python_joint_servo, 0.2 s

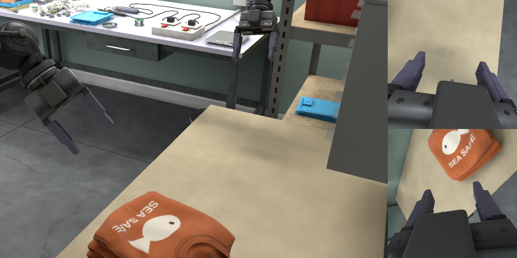R joints 6 31 21 115 -81 -50 130, 521 -394 971, 69 5 -72, -53 -64 -55, 69. L joints 93 29 -108 60 -42 38 42, 677 132 998, 13 -65 -75, -98 1 -18, 90. Torso joints 433. Base. Camera 964 -964 1366, -34 81 -47, 92 40 4
right.servo_j([0.104, 0.542, 0.359, 2.007, -1.409, -0.875, 2.260])
right.gripper.move(0.069)
left.servo_j([1.615, 0.513, -1.889, 1.047, -0.731, 0.656, 0.735])
left.gripper.move(0.090)
torso.move(0.433)
base.move(0.000, 0.000, 0.000)

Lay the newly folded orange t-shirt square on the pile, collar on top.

right.servo_j([0.182, 0.785, 0.183, 1.974, -1.455, -0.705, 2.419])
right.gripper.move(0.073)
left.servo_j([1.616, 0.514, -1.889, 1.048, -0.731, 0.656, 0.735])
